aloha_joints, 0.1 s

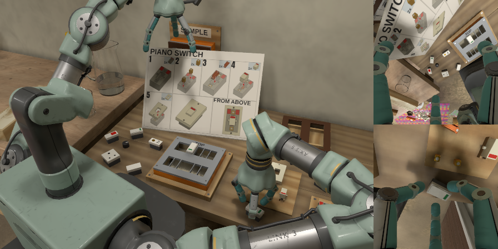R joints 116 53 -104 129 -106 104 -44, 370 -236 44, 0 0 -100, -9 -100 0, 44, tips 0 -29 147, 26 15 147, -27 15 147. L joints 136 6 -132 31 -100 151 -134, 549 168 341, 0 0 -100, 0 -100 0, 142, tips 0 82 147, 71 -41 147, -71 -41 147. Torso joints 188. Base. Camera -144 -448 707, 62 51 -59, 61 -79 -4
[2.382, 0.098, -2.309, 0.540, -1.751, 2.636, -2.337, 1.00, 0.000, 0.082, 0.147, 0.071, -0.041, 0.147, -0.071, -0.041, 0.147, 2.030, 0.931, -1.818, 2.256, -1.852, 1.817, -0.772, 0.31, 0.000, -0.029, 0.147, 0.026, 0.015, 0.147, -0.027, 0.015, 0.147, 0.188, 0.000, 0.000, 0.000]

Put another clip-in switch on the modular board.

[2.382, 0.098, -2.309, 0.540, -1.751, 2.636, -2.336, 1.00, 0.000, 0.082, 0.147, 0.071, -0.041, 0.147, -0.071, -0.041, 0.147, 2.001, 0.932, -1.824, 2.271, -1.874, 1.794, -0.739, 0.18, 0.000, -0.018, 0.147, 0.016, 0.009, 0.147, -0.016, 0.009, 0.147, 0.188, 0.000, 0.000, 0.000]
